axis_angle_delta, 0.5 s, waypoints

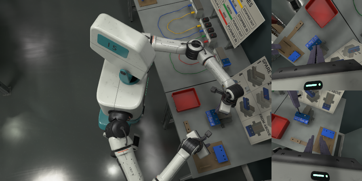R 497 -177 139, 44 32 -84, 59 -81 1, 24. L 550 9 156, -1 1 -100, 19 98 1, 4. Base. Camera 205 -489 1432, -9 39 -92, 99 17 -3

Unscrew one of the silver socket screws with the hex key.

right position: 0.0 0.1 0.0; rotation: 0.59 -0.47 0.66 0.3
left position: 0.0 0.0 -0.4; rotation: -0.02 -0.06 -1.00 1.9; gripper: 0.0
base: 0.0 0.0 0.0
